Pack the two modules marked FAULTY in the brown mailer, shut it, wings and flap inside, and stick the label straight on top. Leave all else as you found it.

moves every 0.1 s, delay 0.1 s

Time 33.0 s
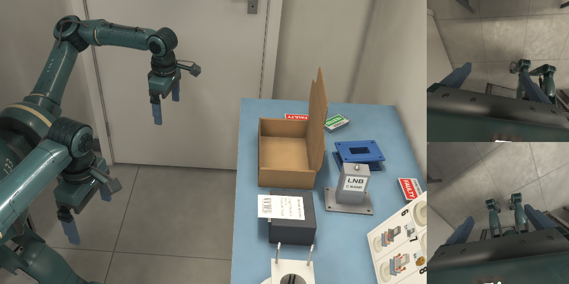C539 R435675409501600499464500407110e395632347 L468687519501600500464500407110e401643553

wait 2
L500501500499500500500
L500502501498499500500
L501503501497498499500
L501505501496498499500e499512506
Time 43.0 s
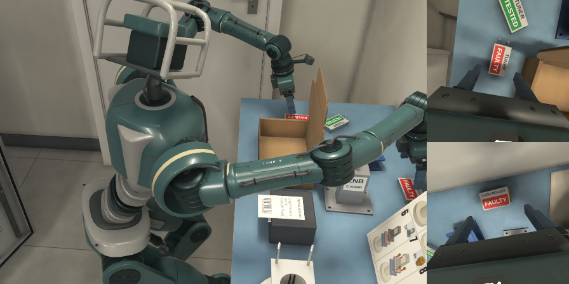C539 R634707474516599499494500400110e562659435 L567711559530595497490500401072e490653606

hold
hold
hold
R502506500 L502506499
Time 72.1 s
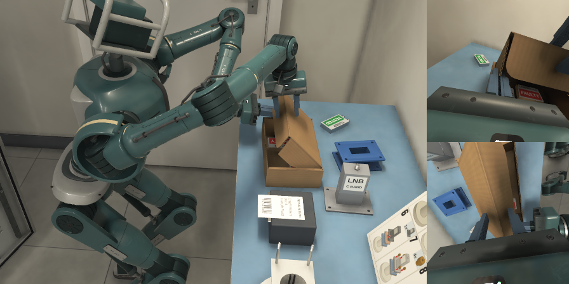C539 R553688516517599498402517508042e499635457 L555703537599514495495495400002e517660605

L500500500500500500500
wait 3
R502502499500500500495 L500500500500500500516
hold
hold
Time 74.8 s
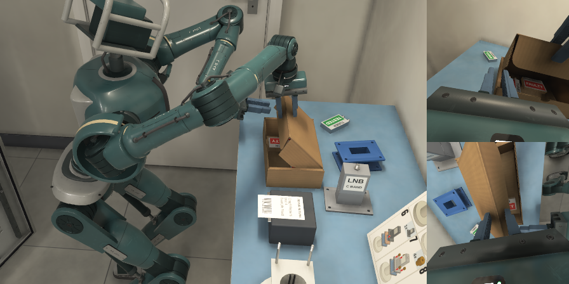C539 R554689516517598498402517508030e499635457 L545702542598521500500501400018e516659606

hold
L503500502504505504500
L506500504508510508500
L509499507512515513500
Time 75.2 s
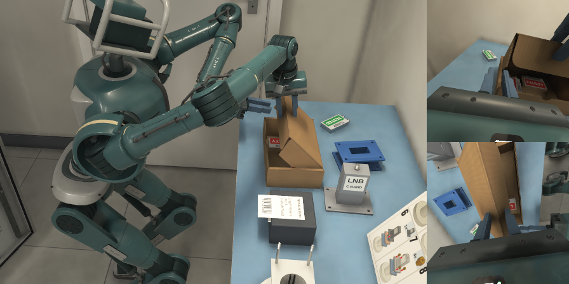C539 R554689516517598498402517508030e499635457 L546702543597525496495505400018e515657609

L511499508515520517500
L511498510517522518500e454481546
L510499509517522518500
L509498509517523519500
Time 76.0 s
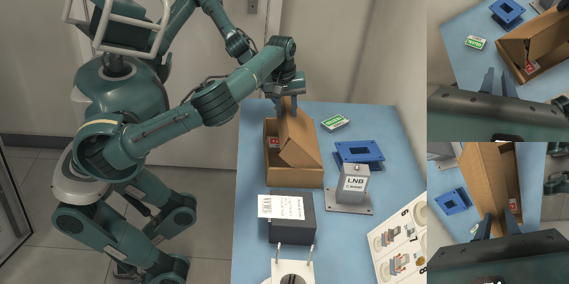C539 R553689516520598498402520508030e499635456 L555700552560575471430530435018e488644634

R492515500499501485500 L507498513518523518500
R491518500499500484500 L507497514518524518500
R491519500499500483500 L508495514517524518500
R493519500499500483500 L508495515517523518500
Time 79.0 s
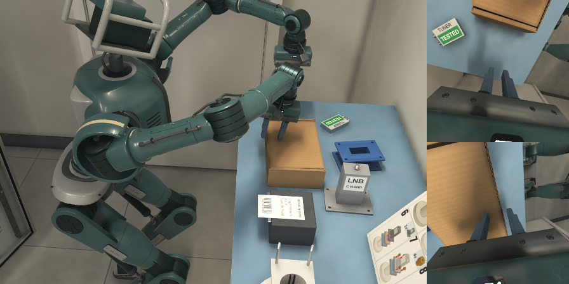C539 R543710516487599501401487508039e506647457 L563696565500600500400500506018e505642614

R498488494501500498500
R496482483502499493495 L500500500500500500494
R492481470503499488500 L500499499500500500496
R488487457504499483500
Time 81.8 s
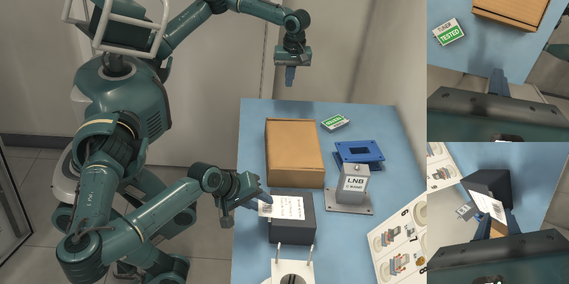C539 R531706448569568524429570507030e436674387 L563695565500600500400500506000e505641614

hold
hold
hold
hold
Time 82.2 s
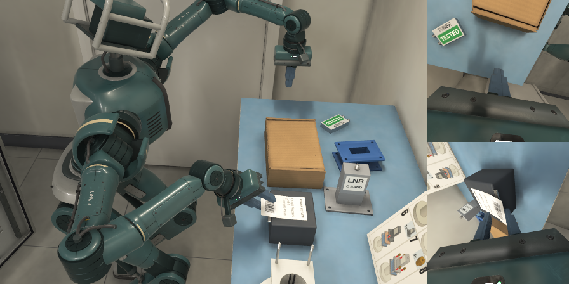C539 R532705448570568524429570507030e436674387 L563696565500600500400500506000e505641614

hold
R499500500
hold
hold
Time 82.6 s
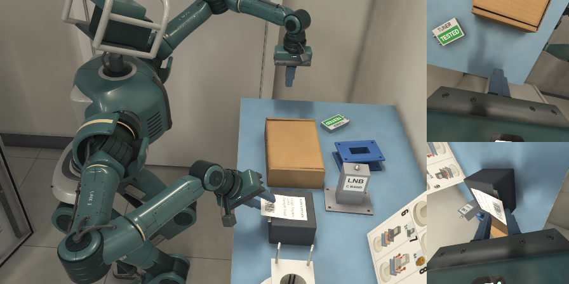C539 R532705448570568524429570507030e436674387 L563696565500600500400500506000e505641614

hold
R500505501
R500510501
R500511500
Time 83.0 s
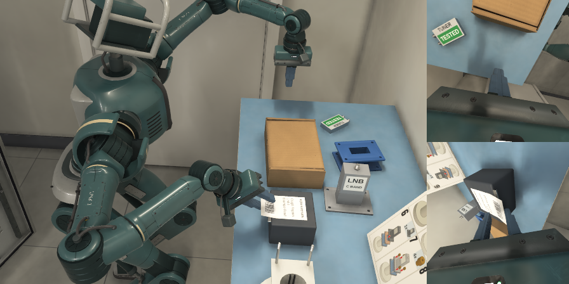C539 R532706448570567524429570507030e436674387 L563696565500600500400500506000e505641614

R501508500
R503505500500500500500
R505501500
R504497499
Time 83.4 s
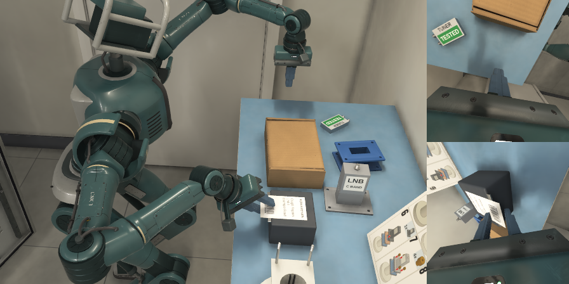C539 R533710448570567524429571507030e436674387 L563696565500600500400500506000e505641614

R502494500
R501490500
R500488500
R500492500
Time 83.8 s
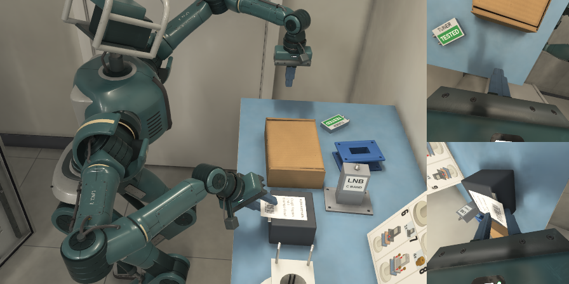C539 R534707448570567524429571507030e438673387 L563696565500600500400500506000e505641614

R500497500
hold
hold
R500500500500500500492
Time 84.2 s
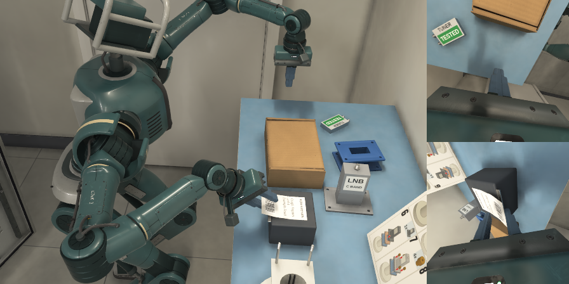C539 R534705448570567524429571507030e438673387 L563696565500600500400500506000e505641614

hold
R500500500500500500492
hold
R500500500500500500493
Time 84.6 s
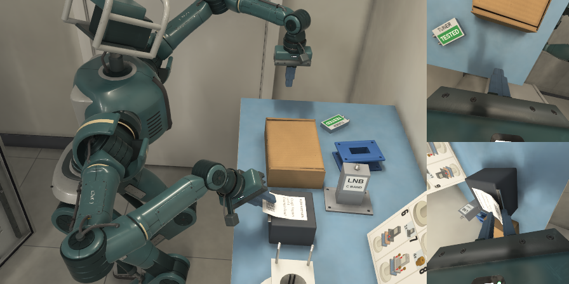C539 R534705448570567524429571507016e438673387 L563696565500600500400500506000e505641614

hold
R500500500500500500497
hold
R500500500500500500497
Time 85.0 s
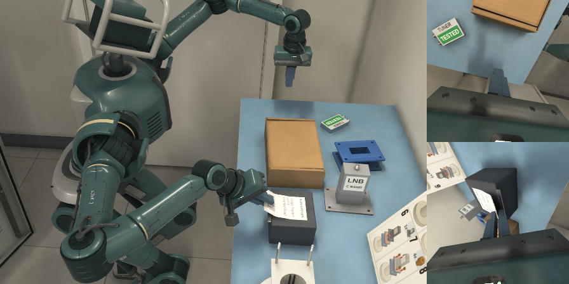C539 R534705448570567524430571507002e438673387 L563696565500600500400500506000e505641614

R500500500
hold
hold
R500499500
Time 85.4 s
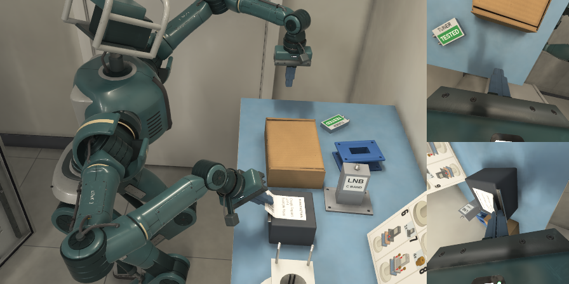C539 R534705448570567524430571507000e438673387 L563696565500600500400500506000e505641614

R500496500
R500491500
R499487500
R496480500
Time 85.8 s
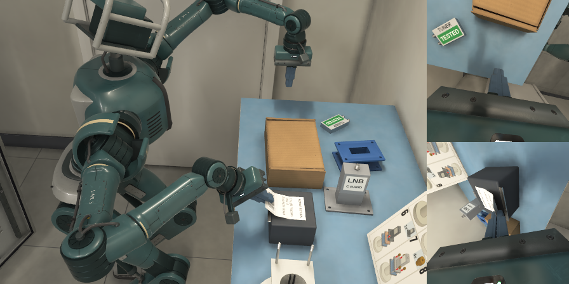C539 R534702448570567524430571507000e438672387 L563696565500600500400500506000e505641614

R491472500
R490469505
R494472513
R503479526500499500500
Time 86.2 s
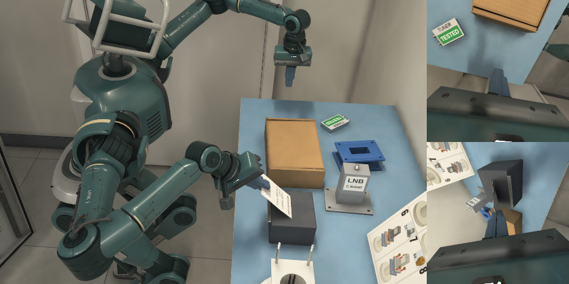C539 R530689451570567524430571507000e439669388 L563696565500600500400500506000e505641614

R514488538
R523495546
R528499551
R528500552500499499500
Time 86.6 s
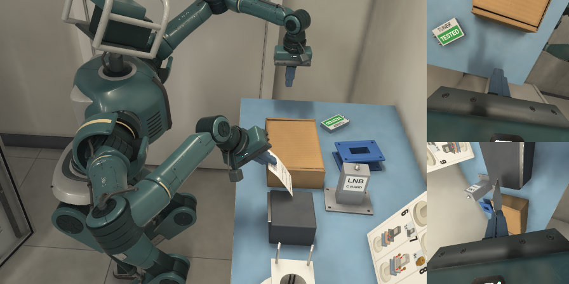C539 R538686466570568524429571506000e452657392 L563696565500600500400500506000e505641614

R528500552e549470536
R529500552501499500500e546474541
R529501553e544480544
R528500551
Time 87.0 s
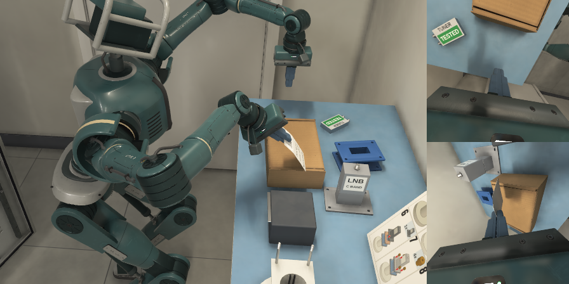C539 R550686489569568525429570506000e474644407 L563696565500600500400500506000e505642614

R527500548500499499500
R523500540
R516500528
R509499516
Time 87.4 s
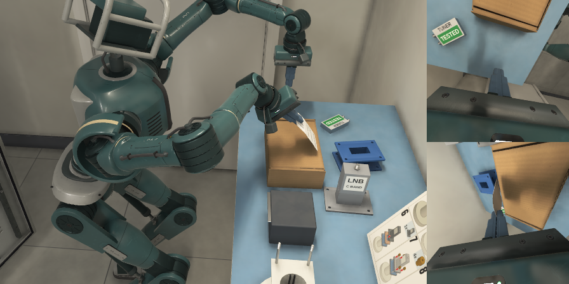C539 R561686508569567526429571505000e490640425 L563696565500600500400500506000e505642614

hold
hold
hold
hold
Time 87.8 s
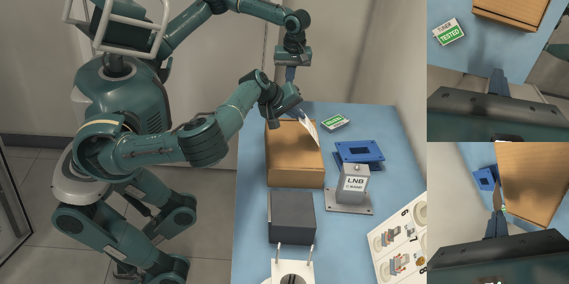C539 R563686511570567526430571505000e493640429 L563696565500600500400500506000e505642614

R497505500 L501501497e501497496
R493511500 L502501492501500500500
R488518500e500501498 L506501478
R484523501 L509503462
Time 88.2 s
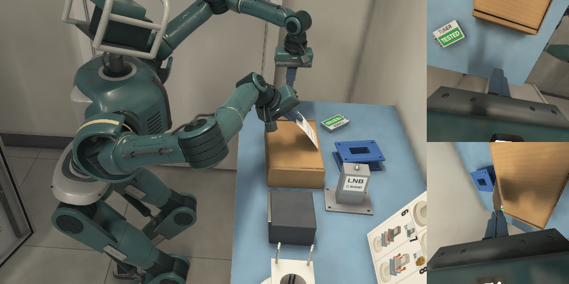C539 R561689511570567526430571505000e493640429 L563696562500600500400500506000e505641612

R483525501 L512505449
R485525500500500501500 L514506442e519504449
R489521500 L514505440e516505443
R492517500 L514505440e514510441
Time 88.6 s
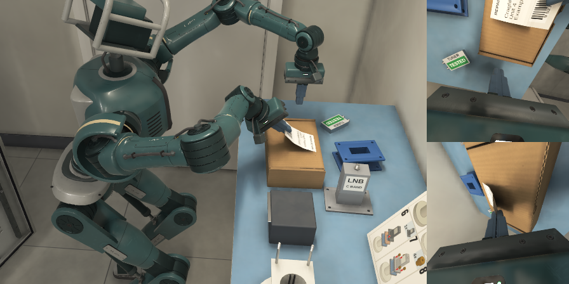C539 R554700511569567526429571505000e494643428 L568698539500600500400500506000e513642595

R495512501 L511510443e511515443
R497508500 L507516448e507518448
L503520461
R500501500 L501522475500500499500
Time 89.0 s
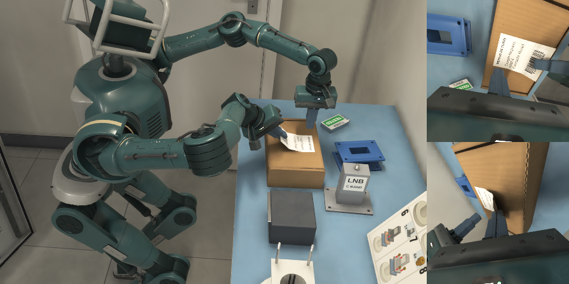C539 R552704511569567526429571505000e495645428 L571704516499600500400499506000e517648570

L501519488
L500514496
L500508500
L500504501
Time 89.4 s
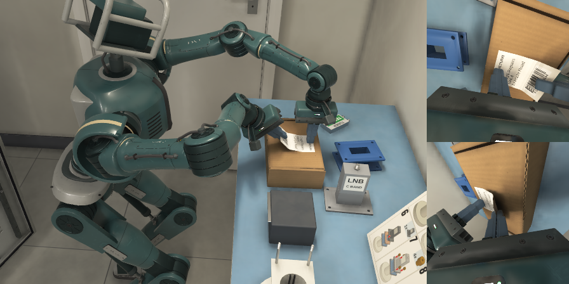C539 R552705511569567526429571505000e495645428 L571711511500600500400500506000e518653564

L501503501
hold
hold
R500500500500500500513
hold
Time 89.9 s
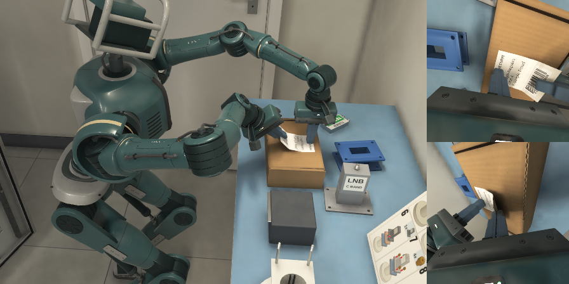C539 R552704511569567526429571505000e495646428 L571711511500600500400500506000e518653565

hold
R500500500
R498498499
R493493497
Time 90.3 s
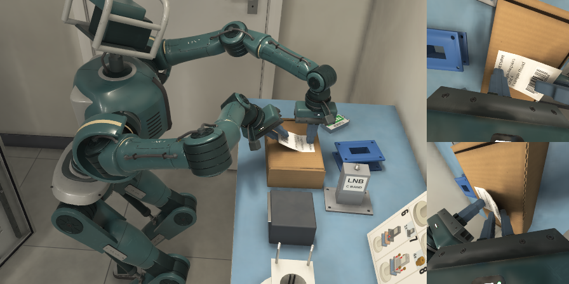C539 R552704511569567526429571505013e495645428 L571711511500600500400500506000e518653565

R488487493
R485483489
R483478478e476488477 L500502501
R484473463e464491464 L499498501
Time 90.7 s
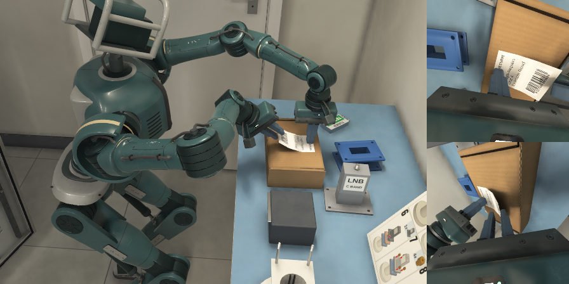C539 R546698507569567526430571505013e488641421 L571711511500600500400500506000e518653565

R486474451500500503500e456500456 L493495501
R490479444500500508500e454510455 L483492501
R493484441501500512500e457517461 L478495502
R495487439501500513500 L479503502
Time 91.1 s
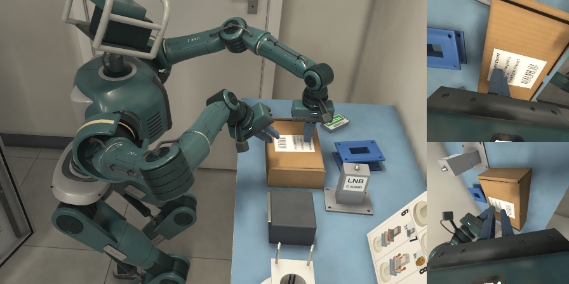C539 R540689489566571526426567505013e473643407 L568709511500600500400500506000e518650568

R497490444500500513500 L486510501
R498492453500500511500 L493511501
R498495468500500508500 L498509501
R499498485
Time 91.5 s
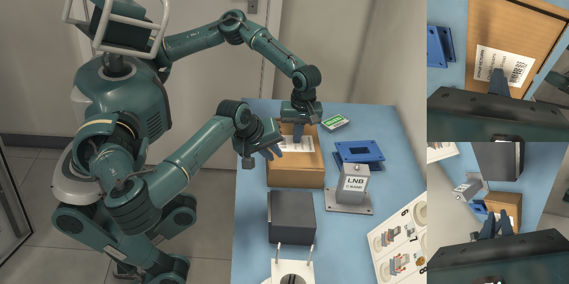C539 R538684466552581528415553506013e459651396 L562711512501600500400501506000e517647573

L497502501
L494495501e497493499
L486491501
L478493501
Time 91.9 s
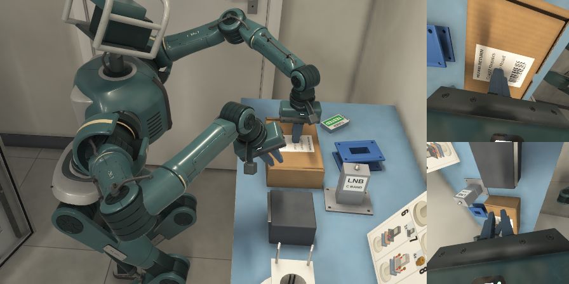C539 R538684462549582528414550506013e458652395 L561710512500600500400500506000e517646573

L478501501
L486509500
L494512500
L498511501
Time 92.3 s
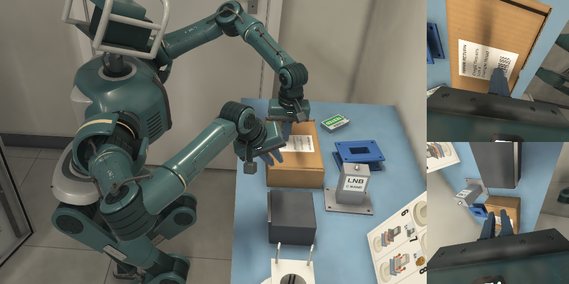C539 R538683462550582527414550506013e458652395 L553710512500600500400500506000e515643577

L499508501
L499509501
R501501500
L500509501501500502500
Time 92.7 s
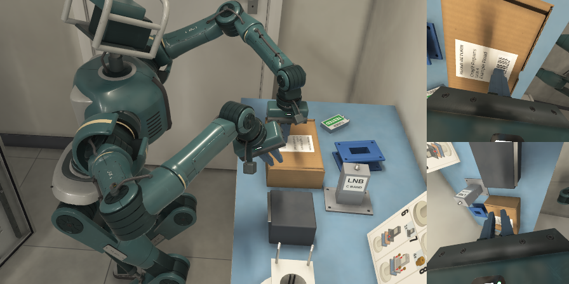C539 R537683462550582527414550506013e458652395 L552711512501600499400501507000e515643578

hold
hold
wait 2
R503500500
hold
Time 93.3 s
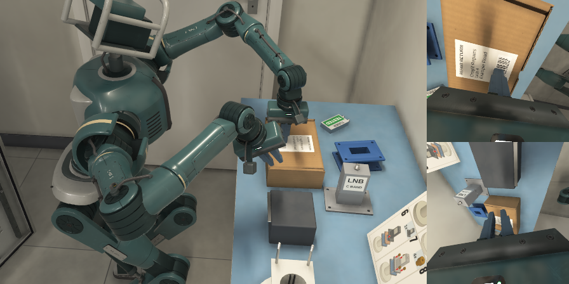C539 R538683462550582527414550506013e458652395 L552711512501600500400501507000e516644578

R502501500
hold
hold
R501500499500500500540 L499500501501500501540
R501500499500500500540 L499490504501500501540e496493501
